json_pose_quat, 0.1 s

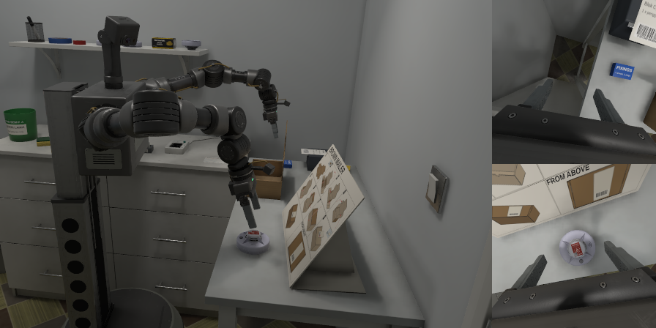R 531 -409 105, 31 -6 -95, -19 -98 1, 110. L 715 439 119, 25 -4 -97, -14 -99 1, 78. Base. Camera 415 -1417 628, 8 94 -34, 100 -7 4
{"right": {"position": [0.531, -0.409, 0.105], "rotation": [0.018, 0.983, -0.092, 0.159], "gripper": 0.110}, "left": {"position": [0.715, 0.439, 0.119], "rotation": [0.012, 0.989, -0.072, 0.130], "gripper": 0.078}, "base": [0.000, 0.000, 0.000]}

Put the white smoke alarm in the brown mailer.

{"right": {"position": [0.530, -0.410, 0.079], "rotation": [0.017, 0.983, -0.092, 0.159]}, "left": {"position": [0.714, 0.439, 0.120]}, "base": [0.000, 0.000, -0.001]}
